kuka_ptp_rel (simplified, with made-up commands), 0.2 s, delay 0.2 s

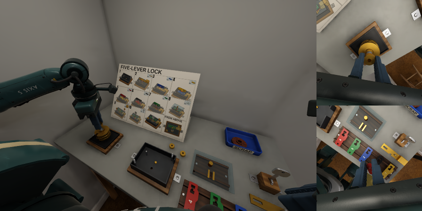R joints 118 55 -77 143 -60 90 -136, 253 -148 174, 14 14 -98, 74 -67 1, 12. L joints 78 93 -61 129 -78 103 166, 293 378 103, -1 0 -100, -78 -63 1, 23. Torso joints 315. Base. Head 24 34. Camera 110 36 401, 75 34 -57, 41 -91 0

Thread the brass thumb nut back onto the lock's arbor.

R: GRIP(0.4)
L: PTP_REL {A1 -0.97, A2 0.41, A3 -0.86, A4 0.37, A5 -1.02, A6 -1.54, A7 -0.25}
L: GRIP(0.4)
